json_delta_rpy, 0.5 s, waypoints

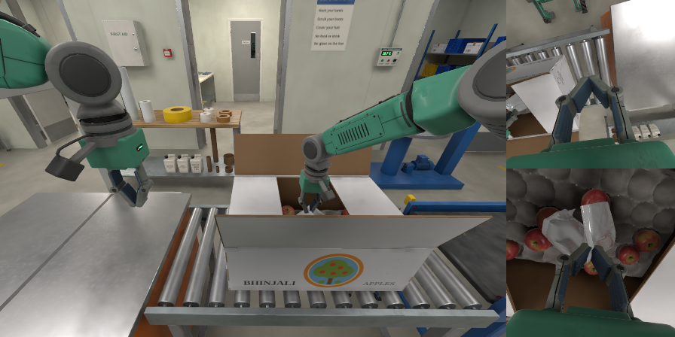R 613 -176 950, 0 0 -100, 1 100 0, 2. L 425 219 1145, 0 0 -100, 1 100 0, 0. Base. Head 0 31. Camera 135 1 1390, 86 0 -52, 0 -100 0

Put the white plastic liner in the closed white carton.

{"right": {"position": {"x": 0.2, "y": -0.1, "z": -67.8}, "rotation": {"roll": 0.0, "pitch": 0.0, "yaw": 0.6}, "grip": 0.00}, "left": {"position": {"x": -0.3, "y": -0.3, "z": 0.4}}, "base": {"forward": 0.2, "left": 0.1, "turn_left": 0.0}}
